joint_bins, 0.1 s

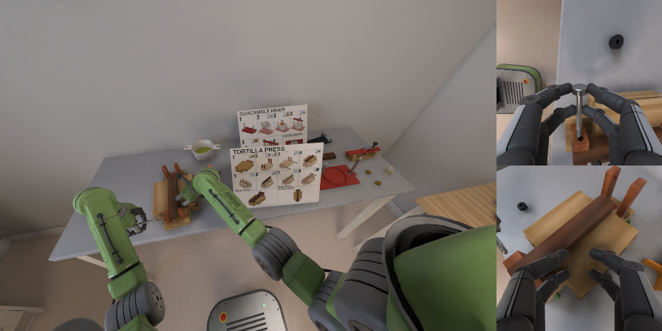R joints -31 -1 63 40 36 -75 88, 578 176 92, 39 51 -77, 79 -61 -1, 29, tips 18 -23 146, 18 23 146, -18 23 147, -18 -23 146. L joints 23 -12 54 78 58 -141 -141, 480 356 82, 17 2 -99, 98 11 17, 18, tips 19 17 146, 18 -17 146, -18 -10 144, -18 11 145. Torso joints 745. Base. Camera 111 -15 741, 66 -15 -74, -22 -98 0

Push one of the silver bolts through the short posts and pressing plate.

128 129 126 127 127 131 127 60 128 128 128 128 128 128 128 128 128 128 128 128 128 128 127 128 128 129 127 6 128 128 128 128 128 128 128 128 128 128 128 128 128 128 128 128
